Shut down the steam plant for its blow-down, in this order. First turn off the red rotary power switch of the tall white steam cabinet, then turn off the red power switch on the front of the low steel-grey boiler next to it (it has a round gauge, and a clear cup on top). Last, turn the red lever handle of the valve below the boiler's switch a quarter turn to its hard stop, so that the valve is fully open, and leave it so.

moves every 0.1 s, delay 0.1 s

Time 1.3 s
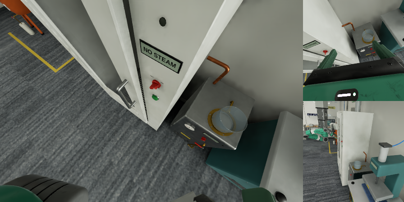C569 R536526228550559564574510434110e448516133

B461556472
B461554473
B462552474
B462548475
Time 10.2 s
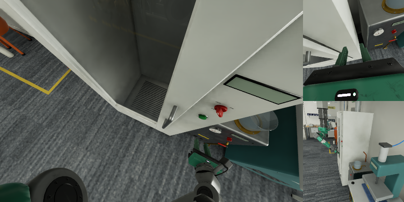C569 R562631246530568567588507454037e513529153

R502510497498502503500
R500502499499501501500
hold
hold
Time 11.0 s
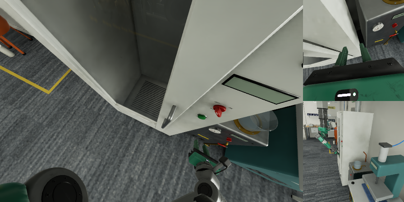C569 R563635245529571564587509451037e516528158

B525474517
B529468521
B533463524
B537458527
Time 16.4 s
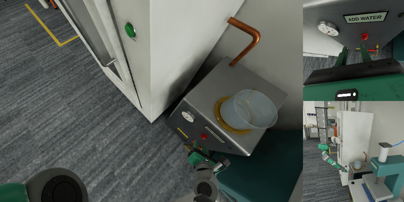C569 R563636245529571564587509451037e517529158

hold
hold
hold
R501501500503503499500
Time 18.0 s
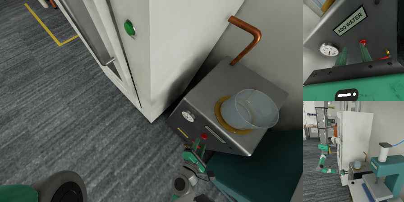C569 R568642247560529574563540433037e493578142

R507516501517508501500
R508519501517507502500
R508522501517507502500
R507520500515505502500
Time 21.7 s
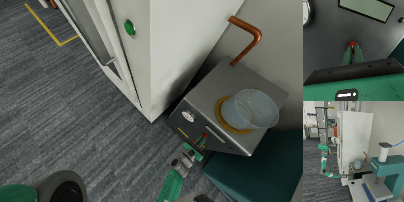C569 R581656254573500569557445439009e489609161

R500500500488500488500
R500500500496500496500
hold
hold
R500500500499500499517
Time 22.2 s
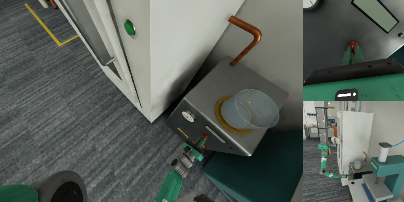C569 R581656254573500569548428449009e487611161

hold
hold
hold
R499500499500500500504
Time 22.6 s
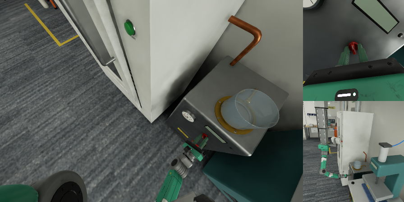C569 R581656254573500569547428450026e487611161

R494500495
R488501489499500500504
R485504485493502497500e476503491
R485508484486504495500
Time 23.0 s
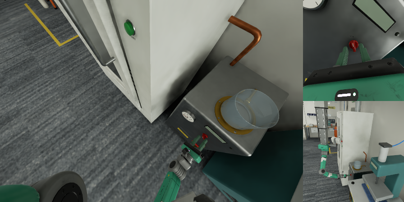C569 R578657251573501568547427451034e485610159

R486514486483505494500
R488518488482504495500
R491522490482503496500
R493525491482502497503
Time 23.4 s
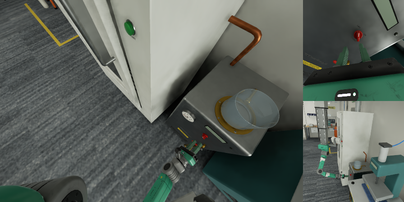C569 R572663245578512562538413469034e470615159

R496527493481502498500
R498529495480501499500
R499528497481500500500
R502527498481500501500
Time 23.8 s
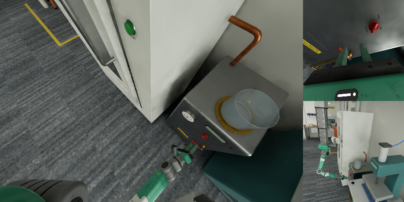C569 R570675242580526555534406494037e459622166

R505524500481500502500
R506522502481499502500
R509520502480498503500
R512517502482498503500
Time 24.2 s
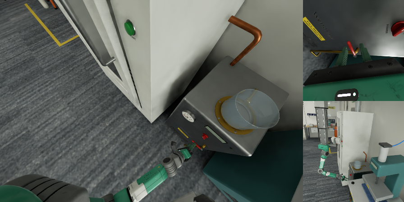C569 R572686242578542546536409522037e453630180

R515514506488499502500
R516513509495499502500
R514510508498500501500
R510507505
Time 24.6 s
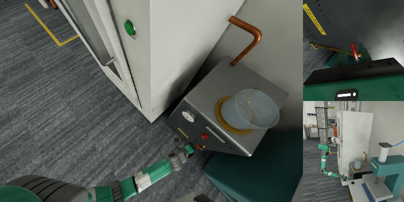C569 R579692245576551541538415536037e456635191

R504504503
hold
hold
R500499500500500500463
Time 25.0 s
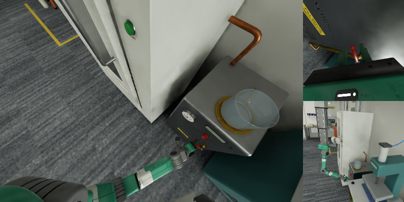C569 R580693246576551540538415536037e459635194

hold
R500500500
hold
hold
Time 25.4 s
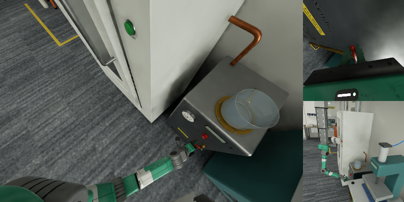C569 R580693246576551540538415536016e459635194

hold
R500498500503500503500
R500495500507500506500
R500493500511500510500
R500491499513500512500
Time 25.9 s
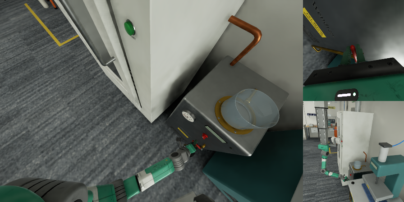C569 R580692246573553544544415530016e460635192

R501491499514500513500
R501490498514500514500
R502490498514500514500e512495490
R502491497514500513500e511496494
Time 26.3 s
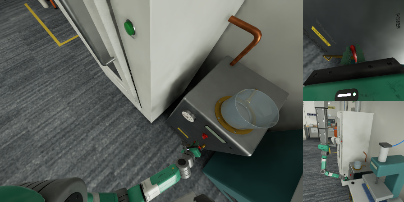C569 R580687246561556556560421512016e466632185

R503491497513501513500e512496495
R504491496513501513500e513496496
R504491496514500513500e513496497
R504492495514500513500
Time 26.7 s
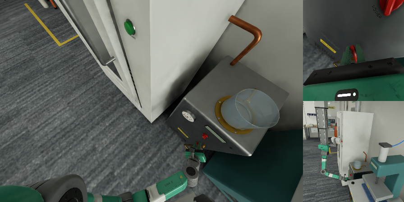C569 R582683245550554568575434497016e471630182

R505493495514501513500
R505493494514501513500
R505494494513500514500
R506495494513500514500
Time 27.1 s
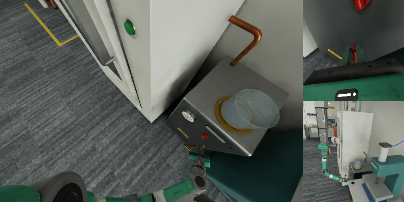C569 R584680243540546579586452484016e478628181

R506495493513500514500
R506496493513501513500
R506497493513501513500
R507498492513500514500
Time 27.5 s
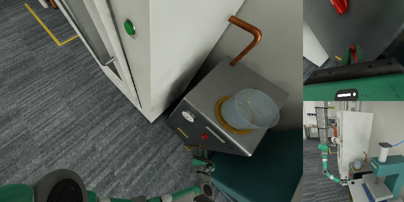C569 R586677240532536588594474477016e486624181

R507498492514500514500
R507499492513500513500
R505500494509500510500
R504501496506500507500
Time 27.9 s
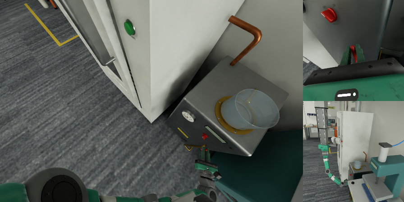C569 R589676237526523594596496474016e498620184

R502501497503500504500
hold
hold
R502501497500501502518
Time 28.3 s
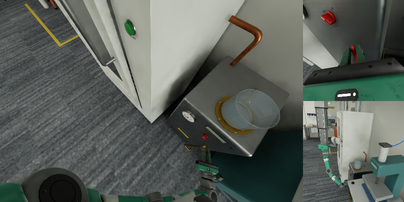C569 R589676237525519595597503474017e502618186

hold
hold
hold
R499501500
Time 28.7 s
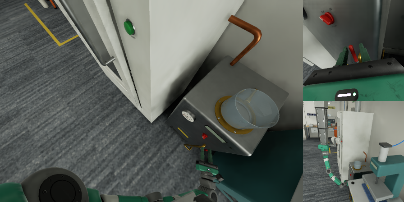C569 R590676236526519595596504473035e502618186

R498499493
R496497484499500500500
R492497474496501500500
R489498466493503501540
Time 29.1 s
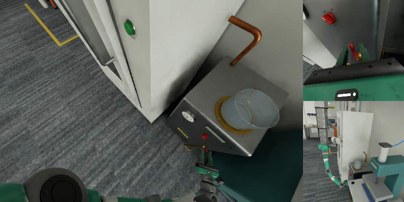C569 R588675232526521594596504473035e501618184

R485502459490506502540
R482506456487507502540
R481508461488506502540
R485507470491504502533
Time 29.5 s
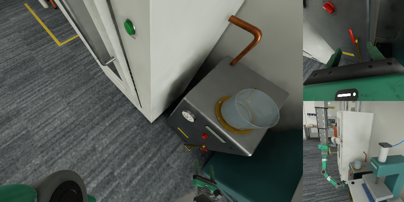C569 R582677214533536587593501464087e486621174

R492504482495502501500
R496502490497501500500
R498501496
R499501499
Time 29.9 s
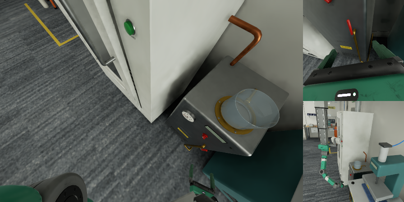C569 R578678207536543583592499461110e478621170

hold
hold
hold
hold
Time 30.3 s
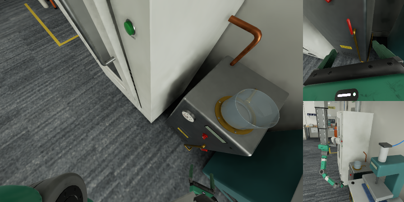C569 R578679207535543583592499461110e478621170

hold
hold
hold
hold
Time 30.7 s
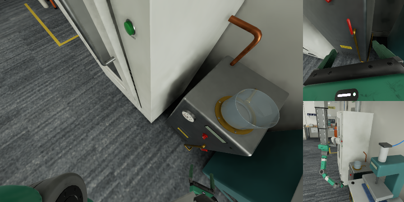C569 R578679207535543583592499461110e478621170

hold
hold
hold
hold
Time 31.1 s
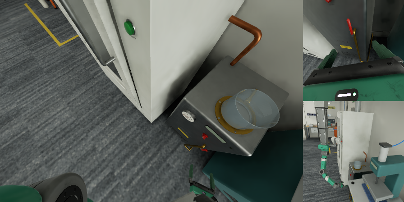C569 R578679207535543583592499461110e478621170

done
